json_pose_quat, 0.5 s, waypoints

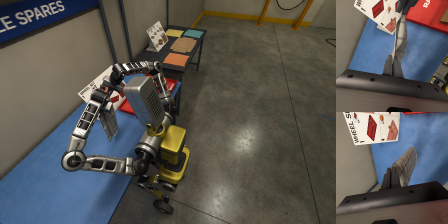R 404 -81 355, 50 18 -85, -81 -25 -53, 2. L 370 39 345, 46 -26 -85, -88 -26 -40, 3. Base. Camera -219 475 1005, 25 -63 -74, -93 -37 0
{"right": {"position": [0.404, -0.081, 0.355], "rotation": [0.226, -0.775, 0.570, -0.153], "gripper": 0.002}, "left": {"position": [0.370, 0.039, 0.345], "rotation": [0.047, -0.748, 0.605, -0.269], "gripper": 0.003}, "base": [0.000, 0.000, 0.000]}

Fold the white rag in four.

{"right": {"position": [0.374, -0.050, 0.342], "rotation": [0.231, -0.801, 0.534, -0.139], "gripper": 0.000}, "left": {"position": [0.331, 0.066, 0.332], "rotation": [0.059, -0.779, 0.570, -0.254], "gripper": 0.000}}
